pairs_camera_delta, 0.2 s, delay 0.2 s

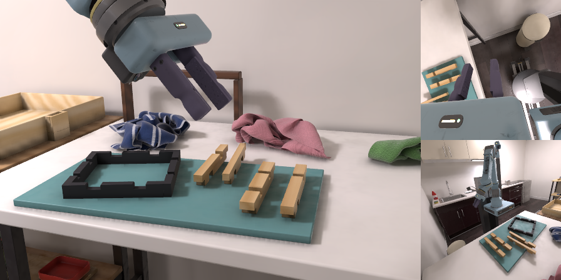R -11 -33 398, 61 78 -8, -46 27 -84, 34. Camera 294, -3 -96 -29

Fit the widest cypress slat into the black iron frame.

position x=+21 y=+13 z=+53 rotation rx=-2.3 ry=-14.1 rz=-9.9
